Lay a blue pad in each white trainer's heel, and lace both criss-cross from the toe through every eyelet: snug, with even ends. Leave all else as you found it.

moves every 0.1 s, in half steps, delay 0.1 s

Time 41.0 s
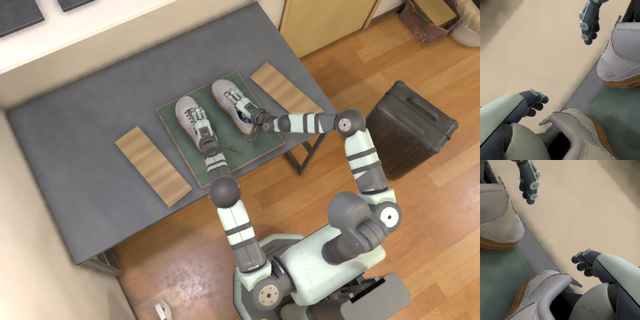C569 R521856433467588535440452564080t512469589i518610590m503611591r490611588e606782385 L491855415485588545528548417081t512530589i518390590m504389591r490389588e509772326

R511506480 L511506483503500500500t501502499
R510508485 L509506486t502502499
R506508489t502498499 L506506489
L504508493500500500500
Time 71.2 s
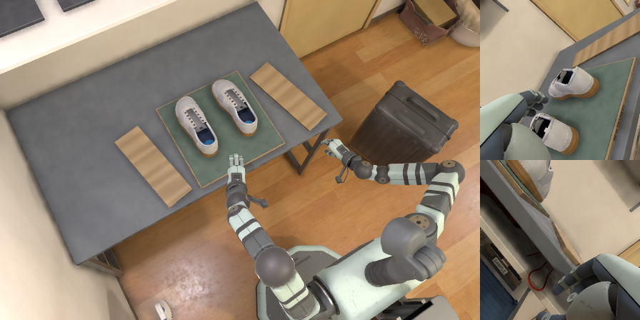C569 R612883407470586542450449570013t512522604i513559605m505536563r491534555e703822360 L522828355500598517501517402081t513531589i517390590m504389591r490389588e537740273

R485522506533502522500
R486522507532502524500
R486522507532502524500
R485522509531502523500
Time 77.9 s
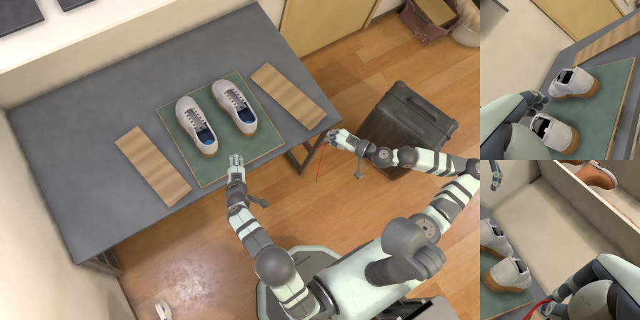C569 R598825390447577535435437541000t513533604i514541605m505537556r491535549e711805355 L522828355500598517501517402081t513531589i517390590m504389591r490389588e537740273

R480398468507498511500
R478398467509500515500
R478396467510502516500
R478394467510502516500
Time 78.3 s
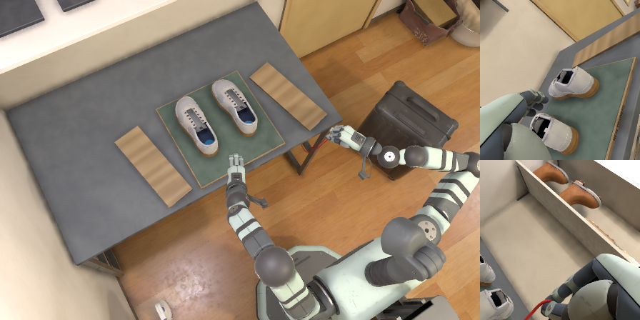C569 R594804384440571538440429537000t513533604i514541605m505537556r491535549e707801359 L522828355500598517501517402081t513531589i517390590m504389591r490389588e537740273

R478396467510502516500
R478398467510502516500e450458529
R480398465510502516500
R480398465510502516500
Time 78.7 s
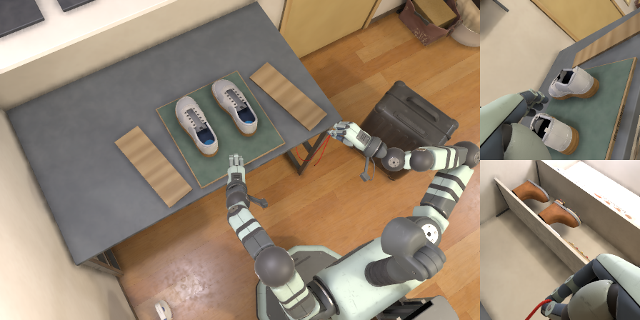C569 R589782378433560543449420533000t513533604i514541605m505537556r491535549e699792365 L522828355500598517501517402081t513531589i517390590m504389591r490389588e537740273

R478398467511502515500
R478398467511502515500
R480396465510502516500e451444503
R481400466510502516500
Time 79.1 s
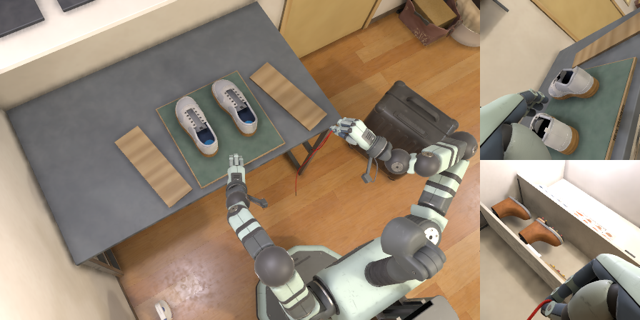C569 R585760371428549548459413527000t513533604i514541605m505537556r491535549e689780367 L522828355500598517501517402081t513531589i517390590m504389591r490389588e537739273

R480402468510502516500e463440485
R480404468510502516500
R485420472508502512500
R488442480506500508500
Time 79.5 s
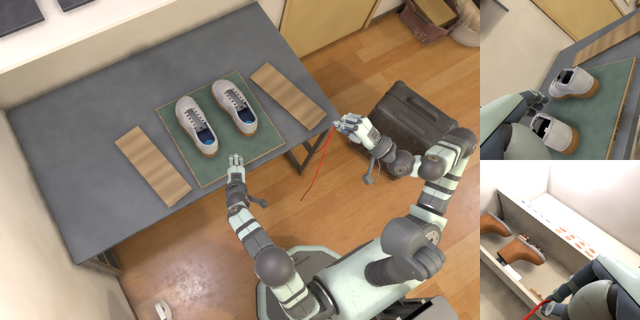C569 R580740365423538552469407521000t513533604i514541605m505537556r491535549e681768365 L522828355500598517501517402081t513531589i517390590m504389591r490389588e537740273

R493466489503500505500
hold
hold
hold
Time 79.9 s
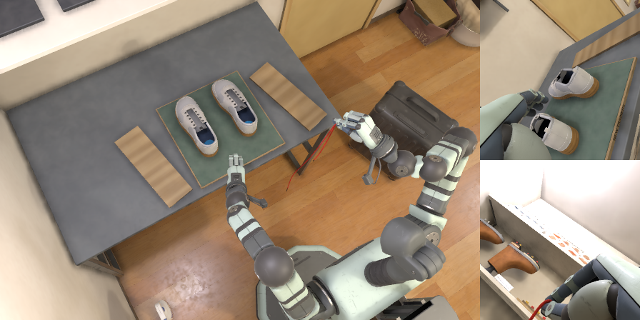C569 R579734364423534553472406520000t513533604i514541605m505537556r491535549e678763363 L522829355500598517501517402081t513531589i517390590m504389591r490389588e537740273

hold
hold
hold
R501500496
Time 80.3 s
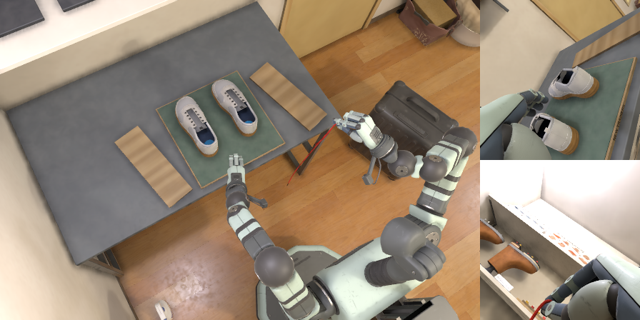C569 R579734364423534553472406519000t513533604i514541605m505537556r491535549e678763363 L522828355500598517501517402081t513531589i517390590m504389591r490389588e537740273

hold
hold
hold
hold
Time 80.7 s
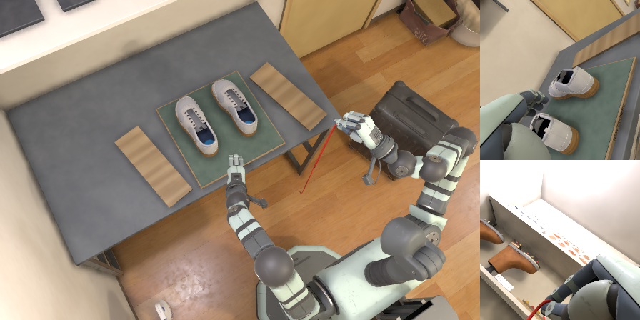C569 R579734364423534553472406520000t513533604i514541605m505537556r491535549e678763363 L522828355500598517501517402081t513531589i517390590m504389591r490389588e537740273

hold
hold
hold
hold
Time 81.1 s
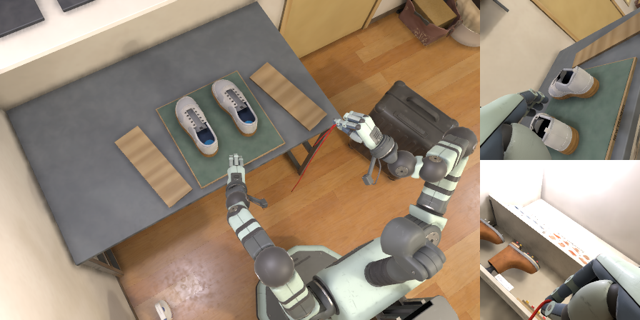C569 R579734364423534553472406519000t513533604i514541605m505537556r491535549e678763363 L522828355500598517501517402081t513531589i517390590m504389591r490389588e537740273

hold
hold
hold
hold
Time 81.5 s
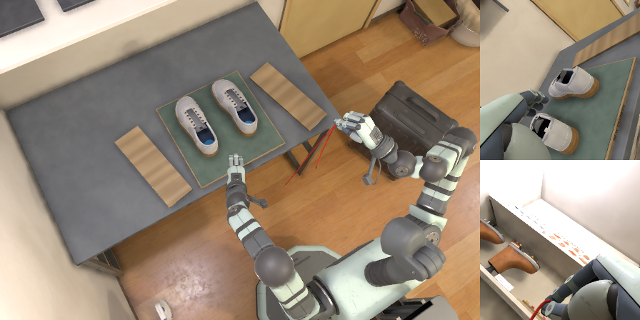C569 R579734364423534553472406519000t513533604i514541605m505537556r491535549e678763363 L522828355500598517501517402081t513531589i517390590m504389591r490389588e537740273

hold
hold
hold
hold
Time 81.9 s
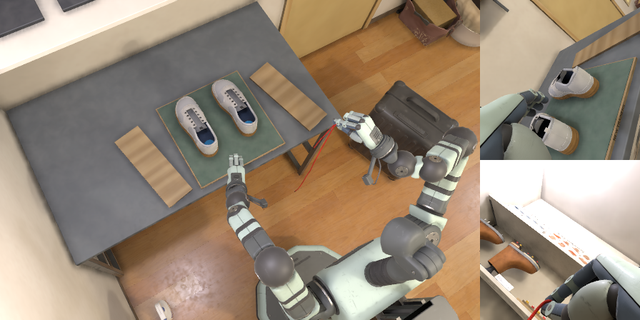C569 R579734364423534553472406519000t513533604i514541605m505537556r491535549e678763363 L522828355500598517501517402081t513531589i517390590m504389591r490389588e537740273

hold
hold
hold
hold
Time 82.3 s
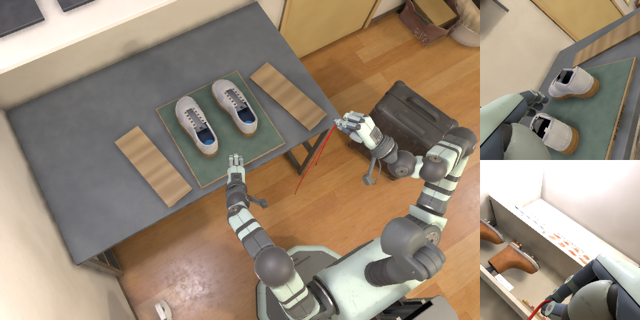C569 R579734364423534553472406519000t513533604i514541605m505537556r491535549e678763363 L522828355500598517501517402081t513531589i517390590m504389591r490389588e537740273

hold
hold
hold
hold
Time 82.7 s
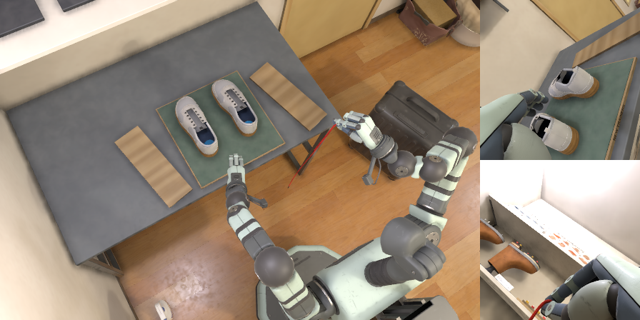C569 R579734364423534553472406519000t513533604i514541605m505537556r491535549e678763363 L522828355500598517501517402081t513531589i517390590m504389591r490389588e537740273

hold
hold
hold
hold
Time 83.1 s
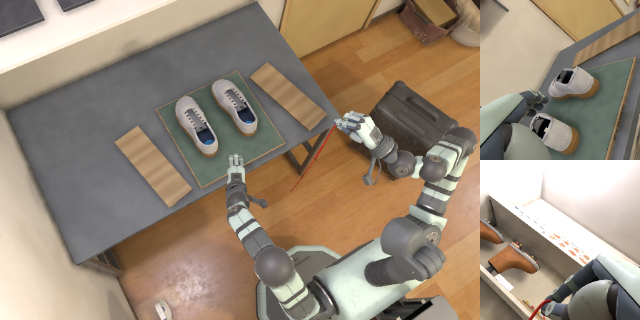C569 R579734364423534553472406519000t513533604i514541605m505537556r491535549e678763363 L522828355500598517501517402081t513531589i517390590m504389591r490389588e537740273

hold
hold
hold
hold
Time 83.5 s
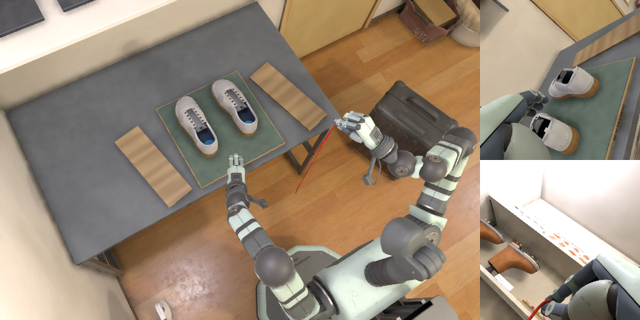C569 R579734364423534553472406519000t513533604i514541605m505537556r491535549e678763363 L522828355500598517501517402081t513531589i517390590m504389591r490389588e537740273

hold
hold
hold
hold
